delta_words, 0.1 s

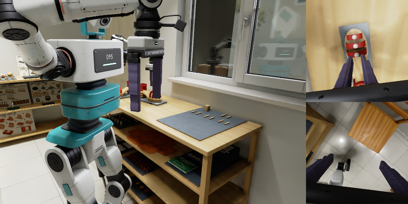R -14 153 548, 0 100 0, -39 0 -92, 128. L 5 322 1621, 0 100 0, -69 0 -72, 22. Base. Camera 472, 0 28 96, 100 -1 0

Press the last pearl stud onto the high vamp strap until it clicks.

R right 0 L left 3 up 37 near 8 open 40 B500500500
